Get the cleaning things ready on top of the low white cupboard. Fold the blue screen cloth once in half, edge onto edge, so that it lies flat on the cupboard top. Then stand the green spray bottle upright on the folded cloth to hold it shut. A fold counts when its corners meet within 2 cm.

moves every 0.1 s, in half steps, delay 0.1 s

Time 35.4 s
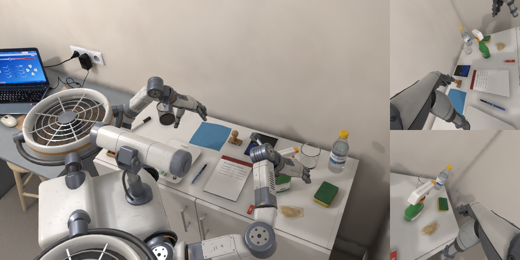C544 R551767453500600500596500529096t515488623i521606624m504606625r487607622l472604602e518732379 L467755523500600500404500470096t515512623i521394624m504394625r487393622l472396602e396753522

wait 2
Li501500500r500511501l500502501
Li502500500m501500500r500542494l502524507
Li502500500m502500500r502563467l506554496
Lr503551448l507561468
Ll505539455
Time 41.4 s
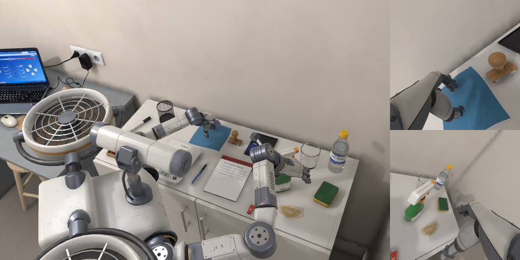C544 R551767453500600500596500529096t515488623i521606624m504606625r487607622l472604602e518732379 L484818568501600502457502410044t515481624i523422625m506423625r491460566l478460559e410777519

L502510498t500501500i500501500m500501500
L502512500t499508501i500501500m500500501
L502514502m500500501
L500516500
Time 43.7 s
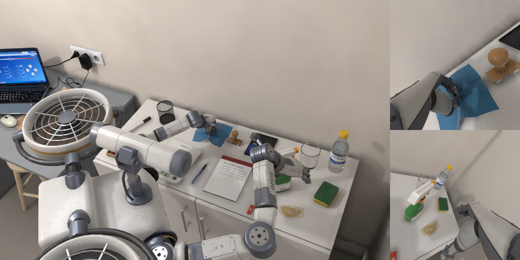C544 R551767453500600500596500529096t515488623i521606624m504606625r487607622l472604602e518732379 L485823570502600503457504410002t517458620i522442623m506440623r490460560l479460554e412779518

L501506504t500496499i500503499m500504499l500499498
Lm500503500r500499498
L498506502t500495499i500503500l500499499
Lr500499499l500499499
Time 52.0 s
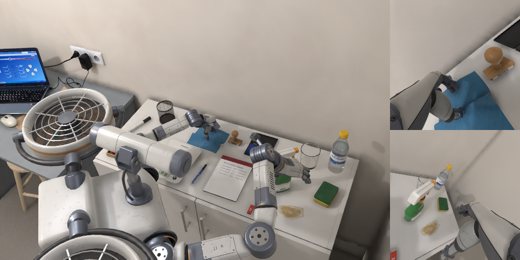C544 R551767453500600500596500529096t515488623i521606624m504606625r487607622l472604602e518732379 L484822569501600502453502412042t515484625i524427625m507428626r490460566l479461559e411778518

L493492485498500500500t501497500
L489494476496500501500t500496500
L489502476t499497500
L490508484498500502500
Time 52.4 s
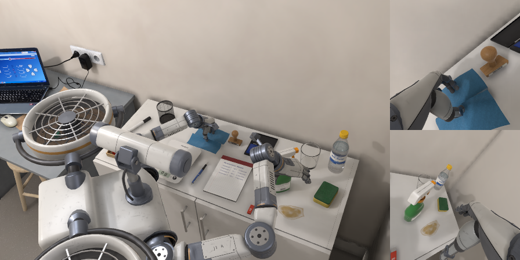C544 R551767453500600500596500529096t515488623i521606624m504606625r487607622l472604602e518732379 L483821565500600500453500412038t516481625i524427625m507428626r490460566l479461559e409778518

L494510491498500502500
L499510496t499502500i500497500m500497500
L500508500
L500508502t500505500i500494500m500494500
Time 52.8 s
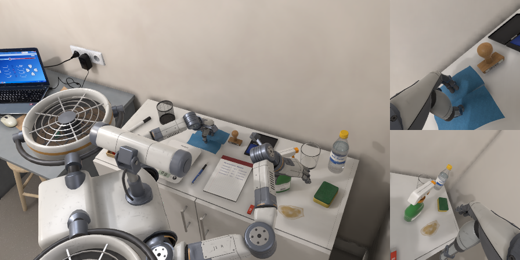C544 R551767453500600500596500529096t515488623i521606624m504606625r487607622l472604602e519732379 L482822563499600499453499412038t515480625i523427625m507427625r490460566l479461559e407778517

L501508506i500494500m500494500
L501506506t500507500i500492500m500492500
L501506506t500506500i501493500m499493500
L503506505t500508500i501491500m499492500
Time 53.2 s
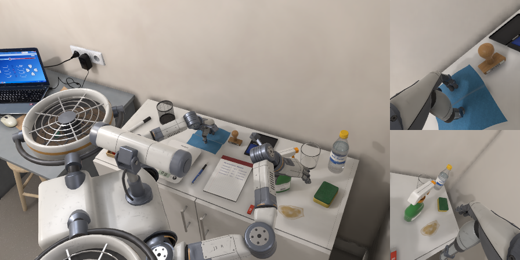C544 R551767453500600500596500529096t515488623i521606624m504606625r487607622l472604602e518732379 L482822564500600499453499412050t515486625i523421625m507420625r490460566l479461559e408778517

L503506505t500504500
L501506506t500506500i500491500m500492500
L501506504t500506500i500492500e501494504
L501506506t500509500i500491500m500493500
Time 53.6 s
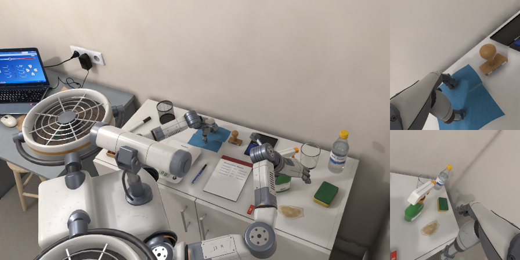C544 R551767453500600500596500529096t515488623i521606624m504606625r487607622l472604602e518732379 L483822565500600499453499412062t515490625i524414625m506412625r490460566l479461559e409778517

L501506506i500493499
L501506504t500507499m501497500
L500506502i500497500
Lt500496500i500504501m500501501
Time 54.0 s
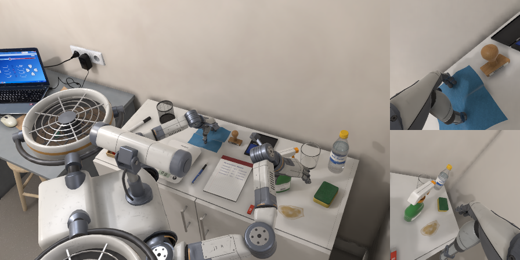C544 R551767453500600500596500529096t515488623i521606624m504606625r487607622l472604602e518732379 L483822566499600499453499412074t515496624i524406624m506409624r490460566l479461559e409777518

Lt501486500i500509501m500506500r500500497l500499498
Lt501479500i499513501m500509500l501500497
Lm500509500r500500497l501500497
Li500509500m500507500r500500497l501499497
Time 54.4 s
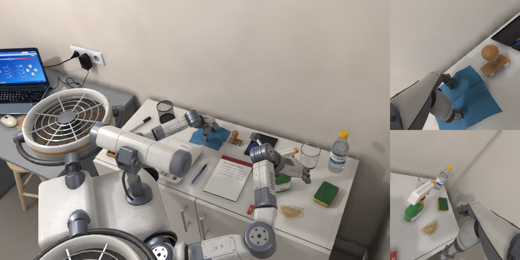C544 R551767453500600500596500529096t515488623i521606624m504606625r487607622l472604602e518732379 L483822567500600499453499412052t516482624i523415626m506416625r490460563l479461557e410777518

Lt500495499i500508499m500506500r500500497l501500497
Lt500499499i500507499m500505500r500500497l500500498
L500506498i500505500m500504500r500499497l500500498
Lt499502500l500499499
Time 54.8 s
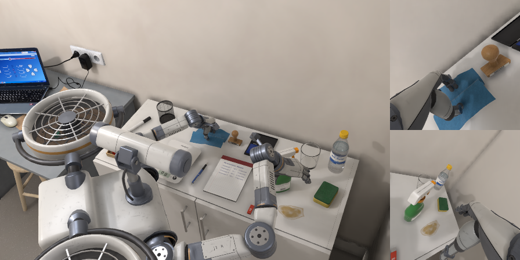C544 R551767453500600500596500529096t515488623i521606624m504606625r487607622l472604602e518732379 L483822567500600499453499412037t516475623i523423625m506423625r490460560l479461554e410777518

Lt499502501r500498500l500499500
Lt499502501r500499502l500500501
Lr500500503l500500502
Lt500501500i500502500r500501503l500501503
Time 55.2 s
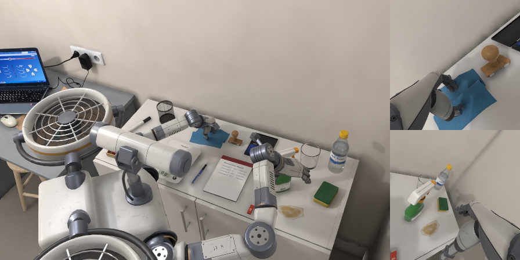C544 R551767453500600500596500529096t515488623i521606624m504606625r487607622l472604602e518732379 L483822567500600499453499412038t515478624i523424625m506425625r490458560l479460554e410777518

hold
Lt500502500i501500500m500499500r500500502
L498506500t500508501i500494501m500494501r500500502l501500502
Lt500512500i500490500m500490500
L498506502t500518500i500484500m500485500r500500502l500500502
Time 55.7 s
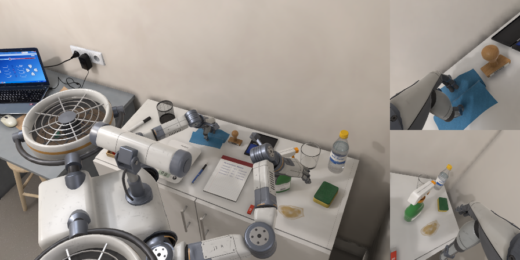C544 R551767453500600500596500529096t515488623i521606624m504606625r487607622l472604602e518732379 L483822567500600499453499412042t515480624i524424625m506423625r490459563l479461557e410777518

Lt500509500i500490500m500493500l500500502
L497506505t500510500i500487499m500491500r500500502
Lt500507500i500489499m500493500
L497506505t500507500i500489499m500491500
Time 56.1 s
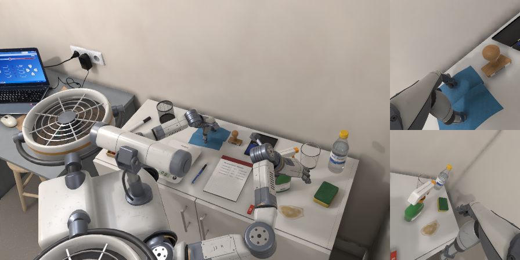C544 R551767453500600500596500529096t515488623i521606624m504606625r487607622l472604602e518732379 L483822567500600499453499412070t515496625i524410625m506411625r490459565l479461560e410777518

Lt500505500i500496500m500491501
L498504502t500503500i500501501m500493501
L498506502t500503500i500501501m500493501
L499506504m500495500
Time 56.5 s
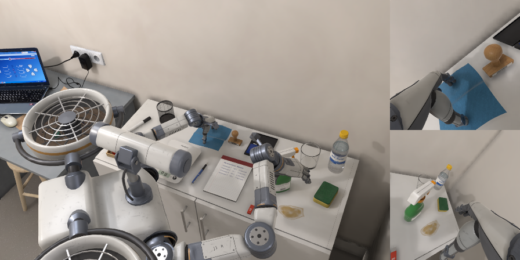C544 R551767453500600500596500529096t515488623i521606624m504606625r487607622l472604602e518732379 L483822568500600499453499412087t515503625i524401625m506401625r491459566l479461560e410777518

L498502502t500503500i500498500m500495500
L498496500
L498488500
L500478500t500499500i500501500m500499500
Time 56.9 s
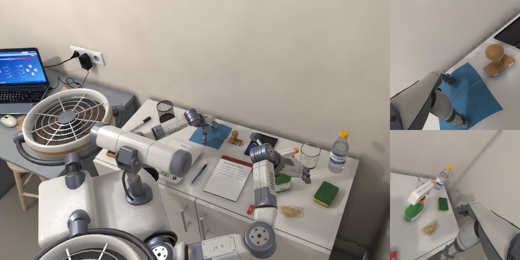C544 R551768453500600500596500529096t515488623i521606624m504606625r487607622l472604602e518732379 L483822568499600499453499412095t515507624i524400625m507395625r491459566l479461560e410777519

L500476500t500494501i500503501m500503500r500500499l500500499
L500478500t501500500i500499500m500504500r500501500l500500499
L500486500t500497500i500501500m500502500
L500494500t500503499i500499499m500502500l500500501
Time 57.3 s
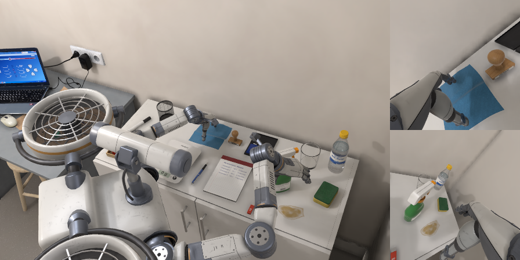C544 R551767453500600500596500529096t515488623i521606624m504606625r487607622l472604602e518732379 L483817568499600499453499412090t515504625i524401626m507397625r491459566l479461559e410775520

Li500499500l500500501
hold
hold
L502502502500508500500
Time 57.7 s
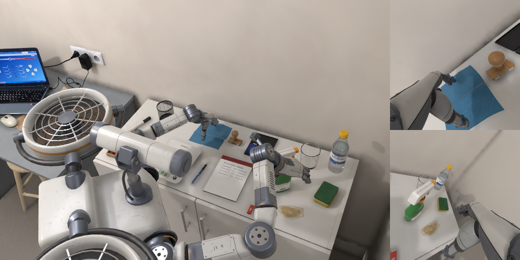C544 R551767453500600500596500529096t515488623i521606624m504606625r487607622l472604602e518732379 L483816568499600499453498412092t515506624i524399625m507399625r491460566l479461560e410775520

L502502502500518500500
L503504504500528500500
L503506504500534500500
L503506504500536500500
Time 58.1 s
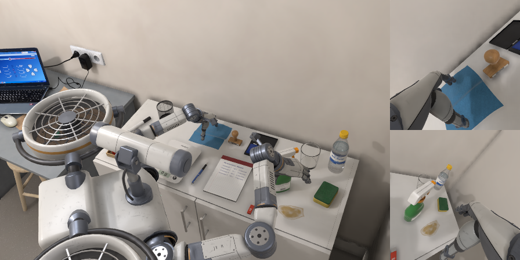C544 R551767453500600500596500529096t515488623i521606624m504606625r487607622l472604602e518732379 L483817569499600499442498418093t515507624i524399626m507399625r491460566l478461560e409774520

L503506504500536498500
L503506505500538498500
L503506505500538500500
L503504505502536500500
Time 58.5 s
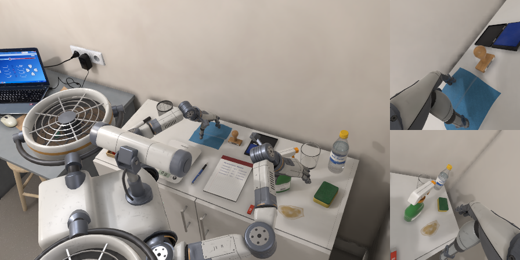C544 R551767453500600500596500529096t515488623i521606624m504606625r487607622l472604602e518732379 L484818570500600499422499437093t515507624i524399626m507399625r491460566l478461560e408772520

L503504505502536500500
L501506504500536500500
L501506504500536500500
L501508504500528500500
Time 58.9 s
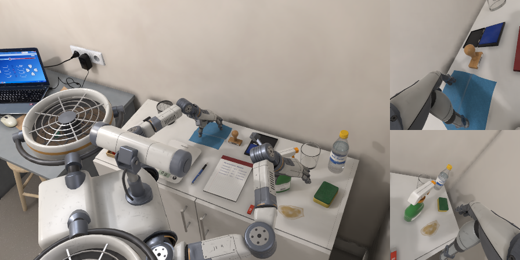C544 R551767453500600500596500529096t515488623i521606624m504606625r487607622l472604602e518732379 L485819571500600499408500461093t515507624i524399626m507399625r491460566l478461560e410771522

L501512504500520500500
L500514502
L500512500
L496508501502490500500
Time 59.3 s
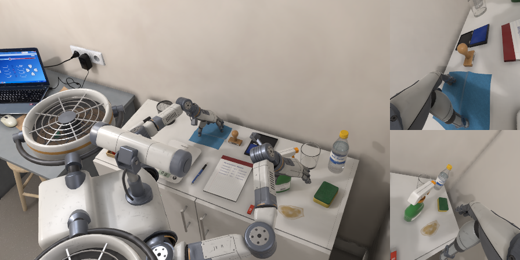C544 R551767453500600500596500529096t515488623i521606624m504606625r487607622l472604602e518732379 L485822571500600499403500476093t515507624i524399626m507399625r491460566l478461560e414772522

L493504504502478500500
L489504504500470500500
L487504507498464500500e477492499
L489502506500462502500m499501500
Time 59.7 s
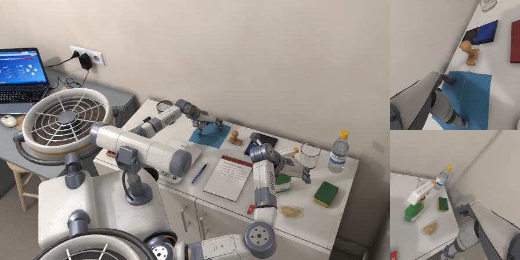C544 R551767453500600500596500529096t515488623i521606624m504606625r487607622l472604602e518732379 L484822572501600500407501463093t515507624i524399626m507398625r491460566l478461560e411772521

L491502504500462502500
L494504501498462500500m499502500
L498504498498464500500
L500504498500464502500m500501501
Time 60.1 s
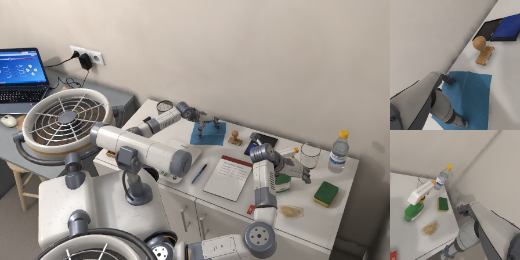C544 R551767453500600500596500529096t515488623i521606624m504606625r487607622l472604602e518732379 L482822573501600500421501438093t515507624i524399626m506399625r491460566l478461560e407772521

L500504500500464502500
L498504500500464500500
L498504500498462500500
L500504498498462500500
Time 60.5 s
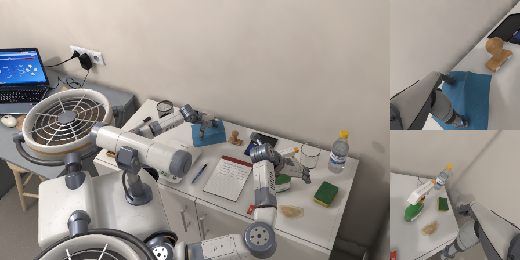C544 R551767453500600500596500529096t515488623i521606624m504606625r487607622l472604602e518732379 L482822573501600501440501420093t515507624i524399626m506399625r491460566l478461560e408773520

L500504500500462500500
L498502500500464500500
L498502500498464500500m499501500
L500502500498462502500
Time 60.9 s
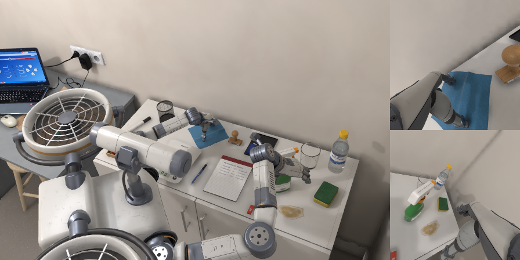C544 R551767453500600500596500529096t515488623i521606624m504606625r487607622l472604602e518732379 L482822573501600501465501407093t515507624i524399626m506399626r491460566l478461560e411776519

L500502500500462502500
L500502498500464500500
L498502500500464500500
L498502500500464500500
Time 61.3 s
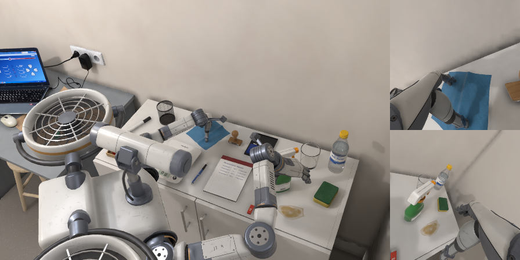C544 R551767453500600500596500529096t515488623i521606624m504606625r487607622l472604602e518732379 L482822573500600500491500400093t515507624i524399626m506400625r491460566l478461560e418779519

L500502500500464500500
L500502500500468500500t501500501m501500500
L500500500500474500500
L498494500500484500500
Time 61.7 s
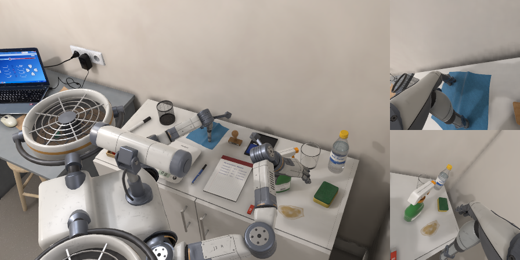C544 R551767453500600500596500529096t515488623i521606624m504606625r487607622l472604602e518732379 L482822573500600500517500402093t515507624i524399626m506400625r491460566l478461560e425781518

L500486500
L500480500
L500480502m500499500
L500488502
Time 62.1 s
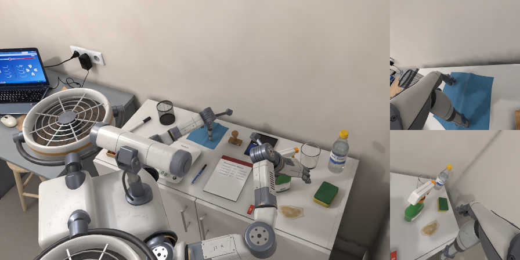C544 R551767453500600500596500529096t515488623i521606624m504606625r487607622l472604602e518732379 L482820573500600500524500403093t515507625i524399626m507400625r491460566l478461560e427781518

hold
hold
hold
L500498500500510500500t500499500m500501500
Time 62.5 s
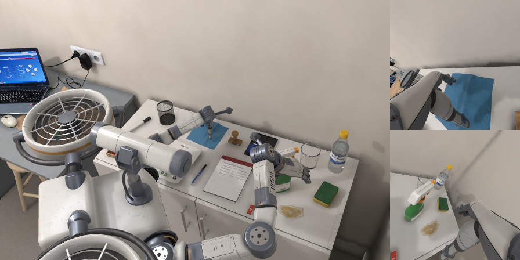C544 R551767453500600500596500529096t515488623i521606624m504606625r487607622l472604602e518732379 L482818573500600500524500403093t515507625i524399626m507399625r491460566l478461560e427781518

L500498500500522500500t500493501i500503500m500503500r499499498l500500498e475490507
L500496498500530500500t500496500i500504500m500505500r499500500l501500500
L502496498500534500500t500497500i500509500m500505500
L502496500500536500500t500499499i500503500m500505500r500500501l500500501
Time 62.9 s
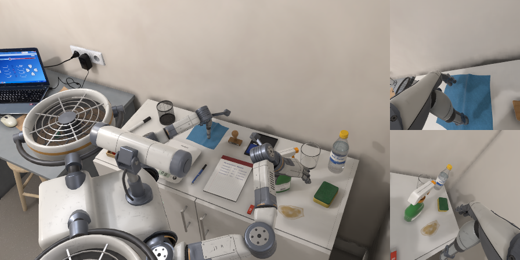C544 R551767453500600500596500529096t515488623i521606624m504606625r487607622l472604602e518732379 L482818573500600500504500400083t516502625i524405626m507404625r490460566l479461560e421779520

L500496500500536500500t499496500i500503500m500505500
L502496500498536500500i500503500m500505500
L502496500500536500500t500491500i500509500m500505500
L500496500500534500500t500497500i500503500m500505500
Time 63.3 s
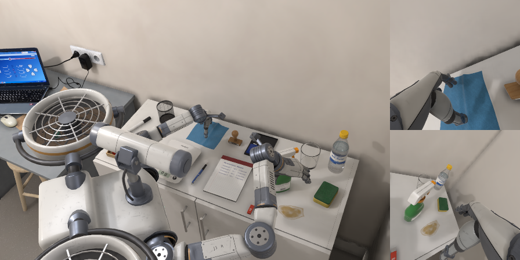C544 R551767453500600500596500529096t515488623i521606624m504606625r487607622l472604602e518732379 L482817573500600500480500402075t515499625i524409626m506409625r490460566l478461560e416777520

L500496500500534500500t500493500i500507500m500505500
L500496500500532500500t500498500i500503500m500505500
L500498500500526500500m500505500
L500498500500514500500t500498500i500503500
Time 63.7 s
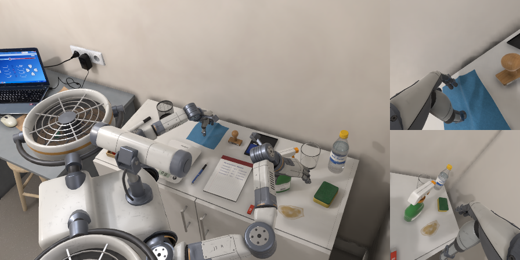C544 R551767453500600500596500529096t515488623i521606624m504606625r487607622l472604602e518732379 L482816573500600501457501410062t515492625i524416626m506415625r490460566l478461560e411774520

L500500500500504500500
Lt500497500
hold
Li500501500m500503500l501500499
L500502500t500497500i500502500l501500500
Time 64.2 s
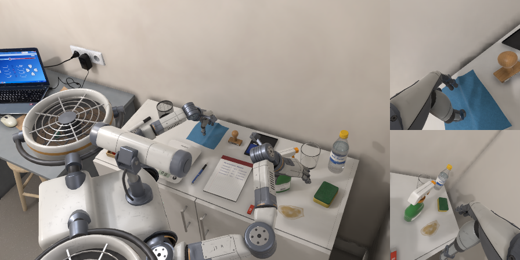C544 R551767453500600500596500529096t515488623i521606624m504606625r487607622l472604602e518732379 L482816573500600501453501412056t515489625i523418626m506418625r490460566l478461560e410774520

L500504500500502500500i500505500m500505500
L502506500500504500500t500496500
L502508500500504500500t500496500i500505500m500505500
L500508498500504500500t500496500
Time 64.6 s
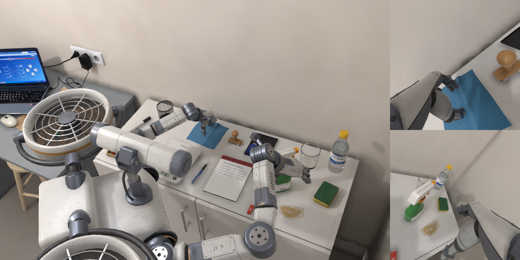C544 R551767453500600500596500529096t515488623i521606624m504606625r487607622l472604602e518732379 L482817573500600501452501412048t515486625i523423626m506423625r490460566l479461560e410774520

L500508498500504500500t500496500i500505500m500505500
L502506500500504500500t500495500
L502508500t500495500i500505500m500505500
L500508500500504500500t500495500
